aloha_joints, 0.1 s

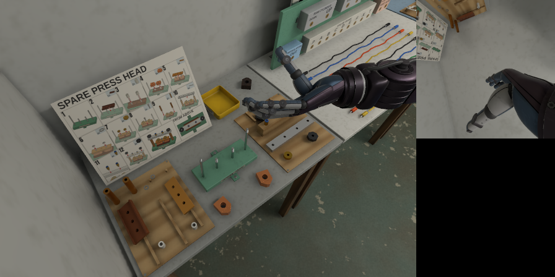R joints 75 68 -76 118 -1 -7 -40, 568 -148 455, 91 17 38, 2 89 -45, 81, tips 13 -10 103, 18 89 104, 3 90 105, -11 90 102, -24 88 86. Torso joints 761. Base. Camera 432 154 741, 39 -43 -81, -79 -61 -6
[1.306, 1.182, -1.327, 2.061, -0.024, -0.125, -0.700, 1.00, 0.013, -0.010, 0.103, 0.018, 0.089, 0.104, 0.003, 0.090, 0.105, -0.011, 0.090, 0.102, -0.024, 0.088, 0.086, 0.761, 0.000, 0.000, 0.000]

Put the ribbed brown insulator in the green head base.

[1.161, 1.233, -1.206, 2.079, 0.409, -0.364, -0.566, 1.00, 0.013, -0.010, 0.103, 0.018, 0.089, 0.104, 0.003, 0.090, 0.105, -0.011, 0.090, 0.102, -0.024, 0.088, 0.086, 0.761, 0.000, 0.000, 0.000]
